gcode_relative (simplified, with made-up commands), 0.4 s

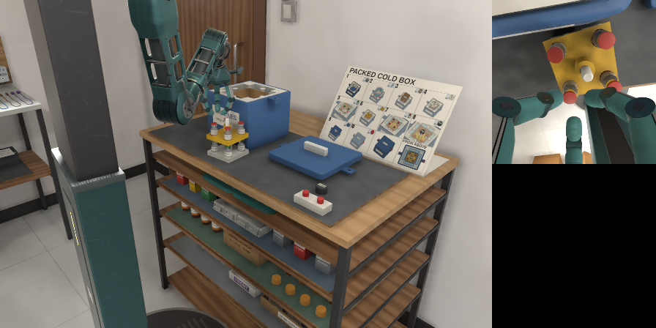R 354 207 1033, 0 -1 -100, -50 -87 1, 28, tips 0 -22 152, 19 11 152, -19 11 152. Base. Camera -265 -881 1438, 50 75 -44, 83 -56 0

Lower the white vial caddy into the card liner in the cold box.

G91 G1 X21.9 Y-13.9 Z9.3 A0.0 B-0.7 C4.5 S29.2
